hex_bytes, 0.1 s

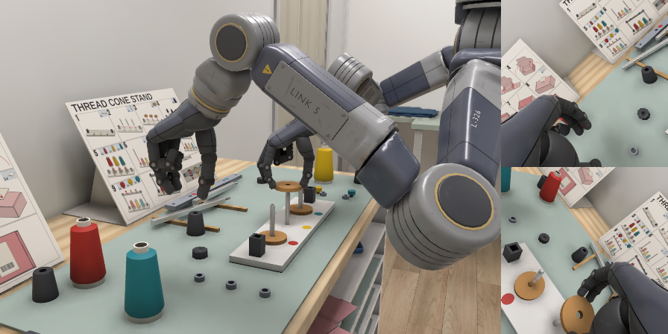R 72 262 902, -1 100 0, -100 -1 2, 47, tips 14 13 124, 24 74 125, 6 75 125, -10 42 57, -22 41 52. L -92 202 665, 0 100 0, 83 0 -56, 41, tips 15 -19 124, 24 -75 125, 7 -75 125, -10 -40 66, -21 -39 60. Base. Camera 372, 0 25 97, 100 0 0

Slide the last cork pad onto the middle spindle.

80580282F800800800AAF80080080080080080080080080080080080080080080080080080080080080092B800800800800800800800800800800800800800800800800800800
